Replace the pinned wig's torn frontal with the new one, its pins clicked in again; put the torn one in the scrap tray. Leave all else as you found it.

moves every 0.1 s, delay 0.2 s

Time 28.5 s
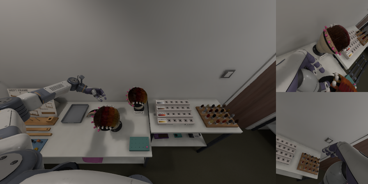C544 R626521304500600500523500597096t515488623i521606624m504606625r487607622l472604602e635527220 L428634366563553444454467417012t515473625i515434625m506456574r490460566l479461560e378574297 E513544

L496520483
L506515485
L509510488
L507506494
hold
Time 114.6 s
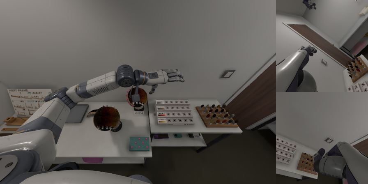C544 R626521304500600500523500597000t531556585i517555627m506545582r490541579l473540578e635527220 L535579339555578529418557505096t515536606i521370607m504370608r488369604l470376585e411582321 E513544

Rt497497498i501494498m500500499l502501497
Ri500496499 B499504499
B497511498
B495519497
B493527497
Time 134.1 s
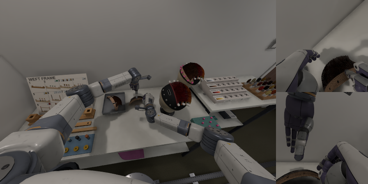C544 R510644383468564570535440572000t521544581i517548625m506544575r490540566l478539559e581606284 L497638389501596473509473404096t515522617i521385618m504384620r488384616l472387596e433583327 E513544

L503508500
L501504500500499500500
hold
hold
hold
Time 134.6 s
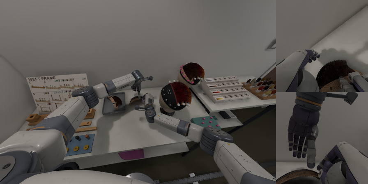C544 R510644383468564570535440571000t521544581i517548625m506544575r490540566l478539559e581606284 L500642390504597475516474405096t515522617i521385618m504384620r488384616l472387596e436584327 E513544

R501503499500501500500
R503506498500502499500
R502508498
R501506499500501500500
R500505499
R501504498 L500501499
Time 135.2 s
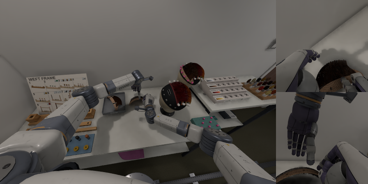C544 R511646382470564570536439571000t521544581i517548625m506544575r490540566l478539559e580607283 L500642390504597475516474405096t515522617i521385618m504384620r488384616l472387596e435584327 E513544

R501502495 L500503499
R501501493 L501505498
R501501491i500499500 L502507497500501500500
R501502490 L502508497
R501502491 L502509497501501500500
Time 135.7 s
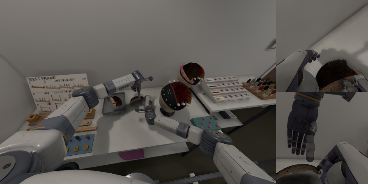C544 R511648380470564570537440571000t521544581i517549625m506544575r490540566l478539559e581609282 L500643390504597475516474405096t515522617i521385618m504384620r488384616l472387596e435585327 E513544

R501502493 L502509497501501500500
R501502495e503498500 L502508497
Ri500499500 L501506498500501500500
R500500499
R500500500
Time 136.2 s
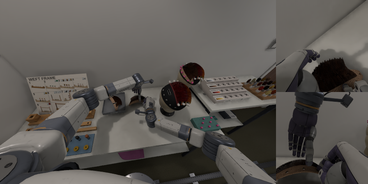C544 R512648376470564570537440571000t521544581i517548625m506544575r490540566l478539559e583609281 L501647388504597475514475404096t515522617i521385618m504384620r488384616l472387596e436587326 E513544

hold
hold
L500503499502500500500
L501506497504501500500e495501499
Ri500501500 L501509496504501500500
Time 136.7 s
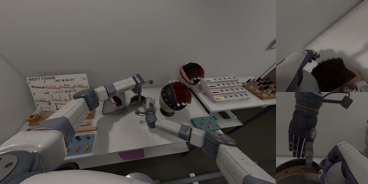C544 R512648376470564570537440571000t521544581i517547624m506544575r490540566l478539559e583609281 L501648388504597476514476404096t515522617i521385618m504384620r488384616l472387596e435587326 E513544

L500509497
Ri500502501 L500509498501500500500
L500507499
L500504500
Ri499502501 L500502500
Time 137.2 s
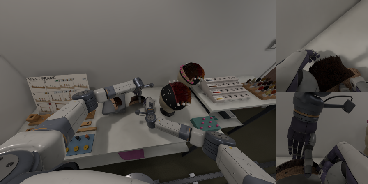C544 R512648376470564570537440571000t521544581i518547624m506544575r490540566l478539559e583609281 L501652387503598480513480403096t515522617i521385618m504384620r488384616l472387596e434589325 E513544

hold
hold
hold
Ri500499500 Lt500495503i500505503m500506503r500504503l500505504
L500500501499500501500
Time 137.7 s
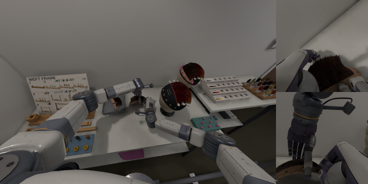C544 R512648376470564570537440571000t521544581i517549625m506544575r490540566l478539559e583609281 L501653387503598480513480403096t515522617i521385618m504384620r488384616l472387596e434589325 E513544

Li501505503m500505503r500504503
L500500501499500500500i501505503m500504503r500505503l500508505
Lt500495503i500504503m500504503r500505503
Lt501500500i500505503m500505502r500506502
Lt500500499i500501500m500506500r500506501l500501501
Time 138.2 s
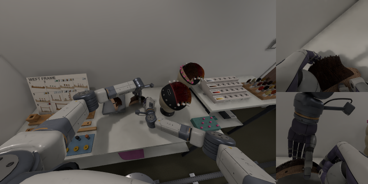C544 R512648376470564570537440571000t521544581i517548624m506544575r490540566l478539559e583609281 L501652387503598479513479403096t515518620i521390623m504392625r488391621l472397603e435589325 E513544

Lm500506500r500505500
Lm500505500r500505500
Lt500496502i500502501m500500501r500501500l500502501
Lt500492503i500504501m500500501r500502501
hold
Ri500501500 Li500503501m500502500
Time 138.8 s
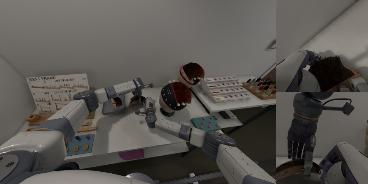C544 R512648376470564570537440571000t521544581i517547624m506544575r490540566l478539559e583609281 L501653387503598479513478403096t515519620i521392623m504397626r488396621l472399604e435589325 E513544

R501496497 Lt500496501m500503500
R503488492i500502501 Lt499496501i499504502
R503478485498499499500i500502501
R498470479494497498500
R490463473490493497500e523478505 L500497500
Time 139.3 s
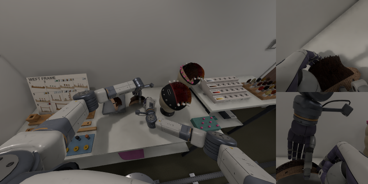C544 R513646374470564570536440571000t521544581i518546624m506544575r490540566l478539559e587608280 L501653387503598478513478403096t516516621i521391623m504396625r488395621l472400604e435589325 E513544

R484458469487491497500e522471511 L500491500
R484454467485490496500e520465514 L499481500501501500500
R487452466484489496500e519462514 L498471499501502500500
R494449468484488496500e521456513 L496460498503506499500
R502448469484487497500e524452509 L493452496506511498500t498496501i500505502
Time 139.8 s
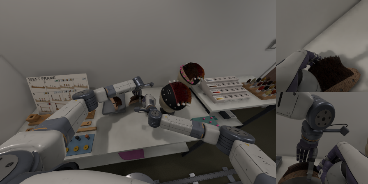C544 R507627360466577553524453585000t521544581i518548625m506544575r490540566l478539559e596594284 L501648387503598479512479403096t516516621i521391623m504396625r487395621l472400604e433586326 E513544

R510447472484487497500e528449503 L490447494509515496500
R519449475484488498500e532448495 L489446492510516496500
R527451477485489499500e535449487 L490446490510517495500
R535454479487489501500 L492448488511518496500
R542458481489491502500 L495450486511518496500
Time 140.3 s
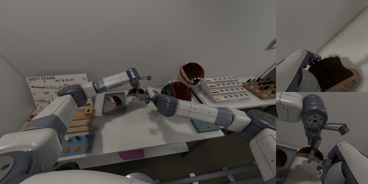C544 R511603345462589524504476597000t521544581i518548625m506544575r490540566l478539559e610571284 L497624385504599491491491401096t515517621i521392623m504396626r487395621l472400604e417578325 E513544

R547462483491492502500 L498453484510518496500
R551467484492494503500 L500456483510518495500e474486490
R552473484494495504500 L502460482510518495500e476486490
R555477483496497504500 L504463482511518495500t497496501r501503501
R556482482498499504500 L508465480511518496500
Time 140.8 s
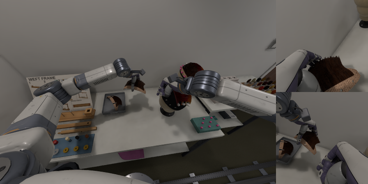C544 R532585335457590504491491599000t521544581i518548625m506544575r490540566l478539559e628558265 L496601378511599507462511408096t515517621i521392623m504396626r487395621l472400604e403571320 E513544

R557486481499501504500 L511468479511518496500
R558491480501503505500 L513471478511518496500
R558496478503504505500 L515475477510518495500
R557500476505506505500 L517478476510517495500t500496501
R555504474506508505500 L521481475510518495500
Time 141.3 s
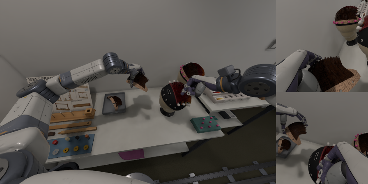C544 R559577326451587504493491599000t521544581i518548625m506544575r490540566l478539559e639557235 L500585368522595520438530427096t514517620i521392623m504397626r488395622l472400604e397568317 E513544

R551508473507509506500 L523484475511518496500
R545511474507509506500 L526488474511518496500
R538513475507510505500 L529492474511518495500e507501504
R528513479507509504500e487490452 L532495474510518495500e510503506
R520513483506508504500 L534498474510518495500
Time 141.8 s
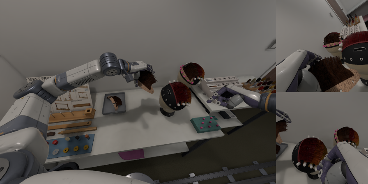C544 R583580314444581520507481598000t521544581i518548625m506544575r490540566l478539559e637552201 L512577356536589528423546455096t515517620i521392623m504397626r488395622l472400604e398569317 E513544

R512509489504505503500 L536503474511518496500
R506505495502503502500 L538508475511518496500
L538511478510517496500
L536514482509516496500
L531517489507512496500
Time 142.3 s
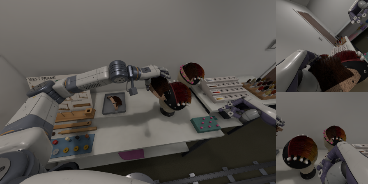C544 R591584308443576532518474595000t521544581i518548625m506544575r490540566l478539559e633550190 L530577344552580530418557489096t515517620i521392623m504397626r488395622l472400604e406573322 E513544

L525520497505507497500
L519520503502503499500
L514517505
L509511504500501500500
L504506502
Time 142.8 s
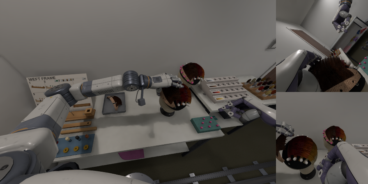C544 R590584308443576532518474595000t521544581i518548625m506544575r490540566l478539559e633550190 L542585340559575529420560506096t515517620i521392623m504397626r488395622l472400604e414578324 E513544

hold
hold
L500500500
L501501501499500500500
L502502502498501499500
L502502502497502499500
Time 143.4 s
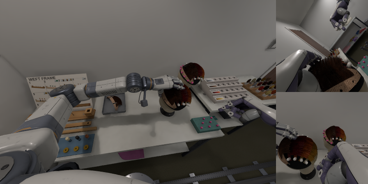C544 R590584308443576532518474595000t521544581i518548625m506544575r490540566l478539559e633550190 L545588342559575528420560507096t515517620i521392623m504397626r488395622l472400604e416579324 E513544

L502503501t500496501r500502501
L502503501498501500500
L502503501
L502502502
L502502501
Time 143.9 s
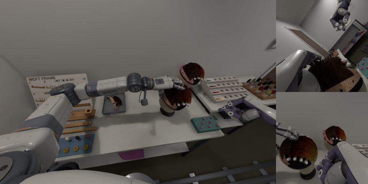C544 R590584308443576532518474595000t521544581i518548625m506544575r490540566l478539559e633550190 L546589342561576524421561506096t515517620i521392623m504397626r488395622l472400604e417578325 E513544

L502503501
L502503501
L502503501
L502502501
hold
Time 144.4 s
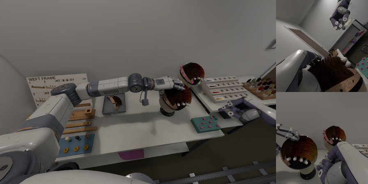C544 R590584308443576532518474595000t521544581i518548625m506544575r490540566l478539559e633550190 L547591343561576524421561506096t516517620i521392623m504397626r488395622l472400604e418578325 E513544

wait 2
Lt499498501i500502501m500501500r500501500
Lt500501500i500499500m500500501r500500501
Lt500502499i500498499m500498500r500498499l500498499
Lt500503497i500495497m500495498r500495498l500495497
Lt500506496i500492495m500488494r500491495l500491494
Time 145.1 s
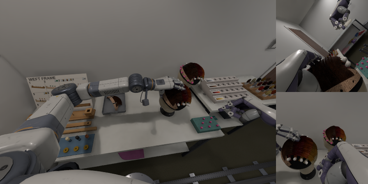C544 R590584308443576532518474595000t521544581i518548625m506544575r490540566l478539559e633550190 L547591343561576524421561506096t516519620i521391623m504396626r488395622l472400604e418578325 E513544

Lt497504497i500494496r500491495l500491494
Lt499500500l500493495
Lt502498501r500497498l500496497
hold
hold
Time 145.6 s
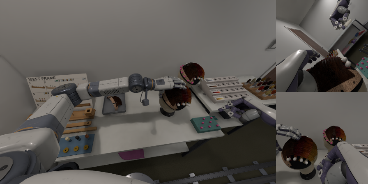C544 R590584308443576532518474595000t521544581i518548625m506544575r490540566l478539559e633550190 L547591343561576524421561506096t514523617i521384618m504384620r488385617l472389597e418578325 E513544

L499499499t499500500
L497496498
L495491498501499501500
L496486499502498502500
L501483500502497503500e503491504
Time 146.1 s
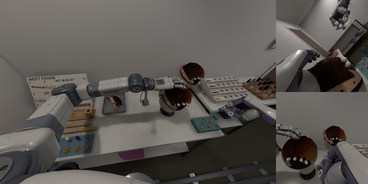C544 R590584308443576532518474595000t521544581i518548625m506544575r490540566l478539559e633550190 L547590342561576524421561506096t516522618i521384618m504384620r488384616l472387596e417578325 E513544

L507481500501497504500
L511483500501498503500
L513486499
L512491500
L511494500
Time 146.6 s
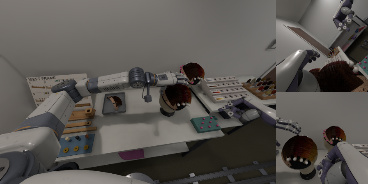C544 R590584308443576532518474595000t521544581i518548625m506544575r490540566l478539559e633550190 L548582342556578528418557505096t515522618i521384618m504384620r488384616l472387596e422574328 E513544

L508498501
L506501501
L504503501
L503504501
L503503501
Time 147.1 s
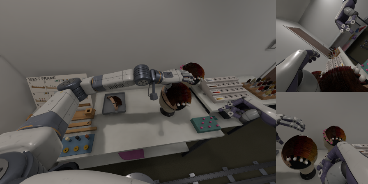C544 R590584308443576532518474595000t521544581i518548625m506544575r490540566l478539559e633550190 L553580343556578529418557505096t515522618i521384618m504384620r488384616l472387596e426574329 E513544

L503503502
hold
L502502501
R500501500 Lt499499500
L501502501500500500500
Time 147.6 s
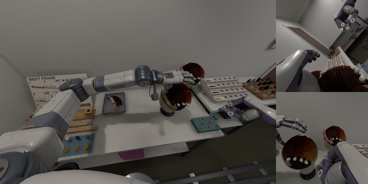C544 R590584308443576532518474595000t521544581i518548625m506544575r490540566l478539559e634550190 L554582343556578529418557505096t516523617i521384618m504384620r488384616l472387596e427574329 E513544

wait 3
L497497499
L493493497
L487493496
L481497496
L477503496
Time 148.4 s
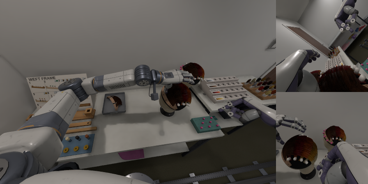C544 R590584308443576532518474595000t521544581i518548625m506544575r490540566l478539559e633550190 L552580342555578529418557504096t515522617i521384618m504384620r488384616l472387596e424573328 E513544

L477507497
L479508498
L483507499
L489504499
hold
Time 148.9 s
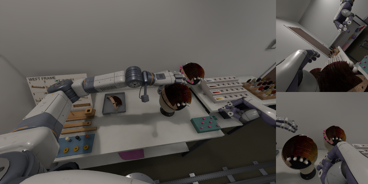C544 R590584308443576532518474595000t521544581i518548625m506544575r490540566l478539559e633550190 L542582341556578529418557504096t515522617i521384618m504384620r488384616l472387596e414574325 E513544

hold
hold
hold
R500497500 L500498500
R500492500e500493500 L500493500e500491500
R500485500e500485500 L500486500e500484500
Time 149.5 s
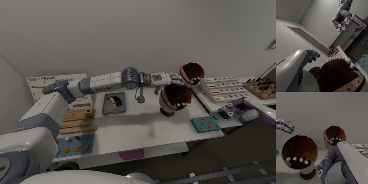C544 R590584308443576532518474595000t521544581i518548625m506544575r490540566l478539559e633550190 L540583341556578529418557505096t515522617i521384618m504384620r488384616l472387596e413574324 E513544

R500480500e500478500 L500479500e500478500
R500476499e500477500 L500475500e500477500
R500471500e500476500 L500470500e501473501
R500471500e500476500 L500471500e501473501
R500474500e500476500 L500475500e500475501
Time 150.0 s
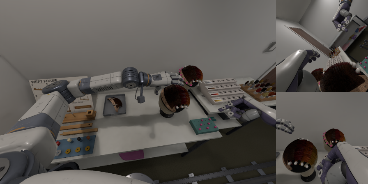C544 R590583308443576532518474595000t521544581i518548625m506544575r490540566l478539559e633549190 L540582341556578529418557505096t515522617i521384618m504384620r488384616l472387596e413572325 E513544

R500480500e500479500 L500480500e500479500
R500480500e500479500 L500480500e500479500
R500479500e500479500 L500479500e500480500
R500479500e500480500 L500479500e500479500
R500480500e500480500 L500479500e500480500
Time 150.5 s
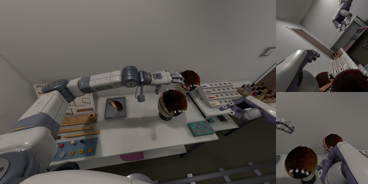C544 R590582308443576532518474595000t521544581i518548625m506544575r490540566l478539559e633549190 L540581341556578529418557504096t515522617i521384618m504384620r488384616l472387596e413571325 E513544

R500479500e500480501 L500480500e500480500
R500480500e500480500 L500480500e500480500
R500480500e500480500 L500481500e500480500
R500481500e500480500 L500480500e500480500
R500481500e500480501 L500481500e500481500
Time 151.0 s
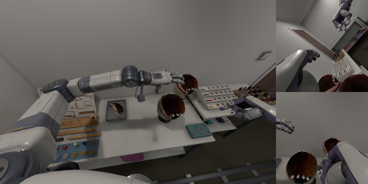C544 R590582308443576532518474595000t521544581i518548625m506544575r490540566l478539559e633550190 L540581341556578529418557505096t515522617i521384618m504384620r488384616l472387596e413572325 E513544

R500482500e500481501 L500482500e500482500
R500482500e500482500 L500483500e500482500
R500482500e500482500 L500482500e500482500
R500482500e500482500 L500482500e500482500
R500482500e500482501 L500481500e500482500
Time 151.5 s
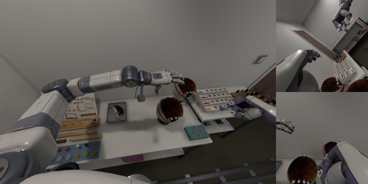C544 R590582308443576532518474595000t521544581i518548625m506544575r490540566l478539559e633549190 L540581341556578529418557505096t515522617i521384618m504384620r488384616l472387596e413571325 E513544

R500483500e500482501 L500483500e500482499
R500483500e500479501 L500483500e500481499
R500486500e500479501 L500486500e500483499
R500491500e500486501 L500491500e500489499
hold
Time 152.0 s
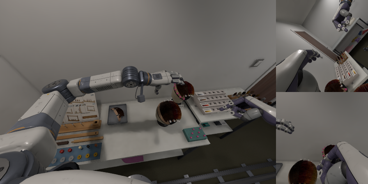C544 R590583308443576532518474595000t521544581i518548625m506544575r490540566l478539559e633549190 L540582341556578529418557505096t515522617i521384618m504384620r488384616l472387596e413572324 E513544

hold
hold
hold
hold
B500499500
B502494501
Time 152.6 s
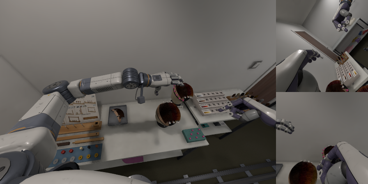C544 R590585308443576532518474595000t521544581i518548625m506544575r490540566l478539559e633550190 L540583341556578529418557505096t515522617i521384618m504384620r488384616l472387596e413574324 E513544

B506486502
B509478504
B511470505
B514463506
R503501500500500500500 L503500500 B516457507
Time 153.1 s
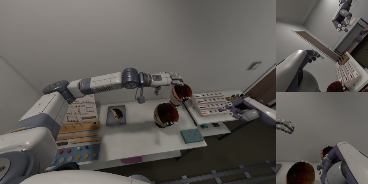C544 R591584308443576532518474595000t521544581i518548625m506544575r490540566l478539559e634550190 L540583341556578529418557505096t515522617i521384618m504384620r488384616l472387596e414574324 E513544

B518451508
B520446509
B521441510
B522437510
B522434510
